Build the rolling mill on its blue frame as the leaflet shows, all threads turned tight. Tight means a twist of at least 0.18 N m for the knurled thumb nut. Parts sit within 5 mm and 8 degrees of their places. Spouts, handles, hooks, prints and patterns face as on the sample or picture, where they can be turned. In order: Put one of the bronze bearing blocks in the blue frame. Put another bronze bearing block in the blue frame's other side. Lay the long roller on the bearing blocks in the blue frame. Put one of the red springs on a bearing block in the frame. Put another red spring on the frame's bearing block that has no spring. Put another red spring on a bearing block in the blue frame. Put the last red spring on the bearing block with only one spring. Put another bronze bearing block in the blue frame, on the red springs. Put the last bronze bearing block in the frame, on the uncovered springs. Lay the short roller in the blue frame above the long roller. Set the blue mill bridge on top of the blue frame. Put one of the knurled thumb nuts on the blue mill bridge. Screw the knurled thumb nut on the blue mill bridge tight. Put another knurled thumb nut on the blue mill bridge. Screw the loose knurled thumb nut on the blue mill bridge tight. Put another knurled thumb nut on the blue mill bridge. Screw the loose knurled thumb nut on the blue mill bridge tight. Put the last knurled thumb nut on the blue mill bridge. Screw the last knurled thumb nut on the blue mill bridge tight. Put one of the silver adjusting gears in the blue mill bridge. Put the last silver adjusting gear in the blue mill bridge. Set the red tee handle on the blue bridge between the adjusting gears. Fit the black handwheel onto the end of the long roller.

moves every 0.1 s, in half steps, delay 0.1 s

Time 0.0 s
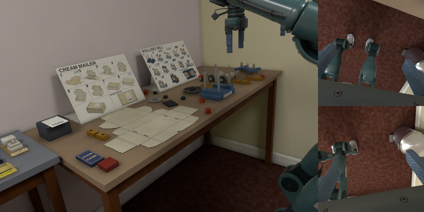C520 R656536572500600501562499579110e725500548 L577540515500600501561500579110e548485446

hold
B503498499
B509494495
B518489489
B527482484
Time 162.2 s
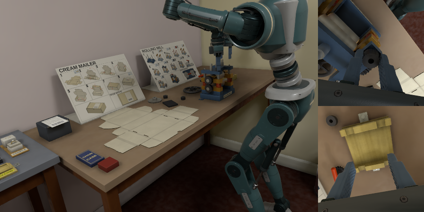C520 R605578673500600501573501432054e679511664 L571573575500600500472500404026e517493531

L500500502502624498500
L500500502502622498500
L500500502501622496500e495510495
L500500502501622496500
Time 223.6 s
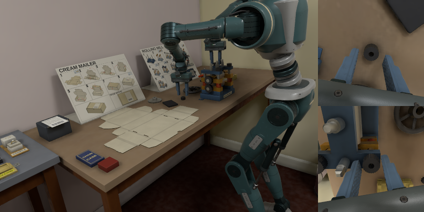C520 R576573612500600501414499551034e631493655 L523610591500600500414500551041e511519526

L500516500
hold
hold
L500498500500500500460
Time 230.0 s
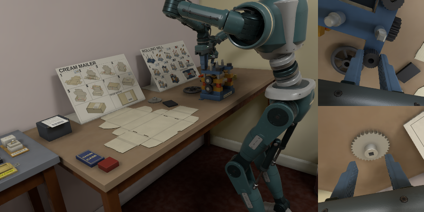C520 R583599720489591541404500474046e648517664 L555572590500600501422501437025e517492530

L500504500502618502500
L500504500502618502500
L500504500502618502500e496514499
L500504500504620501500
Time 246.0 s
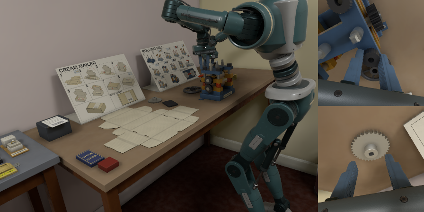C520 R583599720489591541404500474046e648518664 L555573590501600501400501508025e515496530

L499500496503626504500
L499500496503626504500
L499500496503624504500e495506495
L497500496503624504500
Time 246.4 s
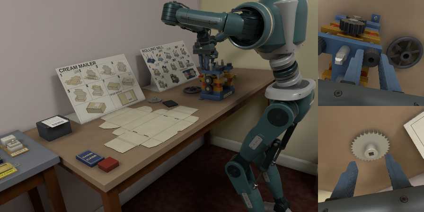C520 R583599720489591540404500474046e648517664 L555573590501600501444500583025e514498530

L497500496505624503500
L497500496504626501500
L498500498504624501500e497510496
L498500498504624501500
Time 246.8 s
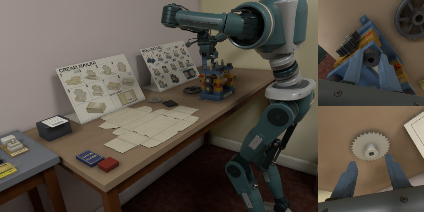C520 R583599720489591541404500474046e648518664 L555573590500600500530500595025e514501530

L498500498504624501500
L498500498504626501500e495506491
L498500498504626499500
L500500498504624499500
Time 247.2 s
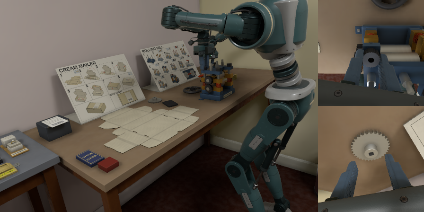C520 R583599720489591541404500474046e648517664 L555573590499600500589500546025e513502530

L500500498502624500500e497510496
L500500500502618500500
L500500500502576500500
hold
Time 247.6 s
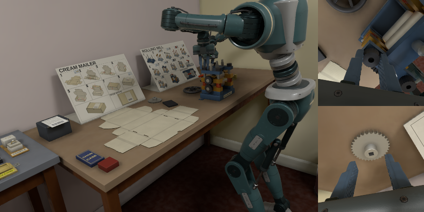C520 R583599720489591541404500474046e648518664 L555573590499600501593501464025e513504529

hold
hold
L500500500502506500510
L500500500502506500508
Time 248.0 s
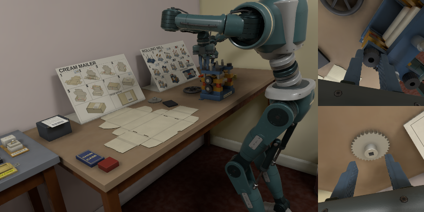C520 R583599720489591541404500474046e648518664 L555573590499600501592501462030e513504529

hold
L500500500
hold
hold
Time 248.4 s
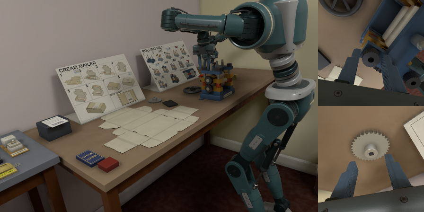C520 R583599720489591541404500474046e648518664 L555573590499600502592501460033e513504529

hold
hold
R499512506
R496526513
R495544519500502500500 L500500500
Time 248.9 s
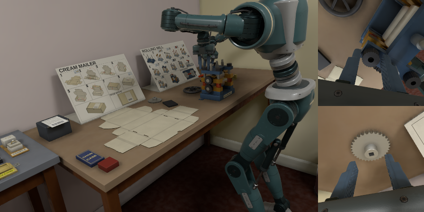C520 R583601721489591540404500474046e648518664 L555573589499600502592501460033e513504529

R494554525
R493548521
R494532515
R497514507
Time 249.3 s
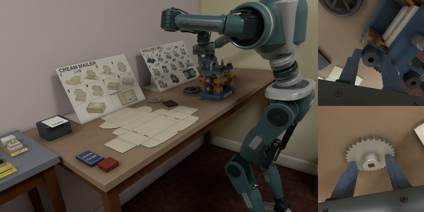C520 R582611726489591540403500474046e640528662 L555573589499600502592501460033e513504528

R500504502
hold
R500500500500500500460
R500500500500500500460
R500500500500500500460
